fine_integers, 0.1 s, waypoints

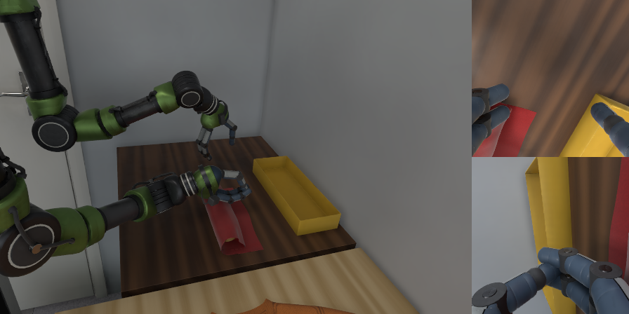R 578 33 880, 94 1 -33, -33 0 -94, 0, tips 0 3 140, 12 -3 143, -12 -2 143. L 552 223 912, 20 9 -98, 91 37 21, 79, tips 0 49 146, 12 -48 147, -12 -47 147. Base. Camera 303 -651 1379, 29 83 -48, 95 -29 7
57763,3325,87990,-14572,14490,-10213,0,0,297,14002,1152,-261,14272,-1151,-248,14312,55224,22319,91205,16820,25003,2744,7915,0,4878,14575,1152,-4761,14656,-1151,-4733,14683,0,0,0

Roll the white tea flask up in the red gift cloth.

58374,3324,88534,-14387,14341,-10339,0,0,2306,12549,1152,-1831,13311,-1151,-2001,13243,55223,22309,91207,16821,25001,2748,7961,0,4901,14574,1151,-4794,14656,-1152,-4766,14683,-20,20,1
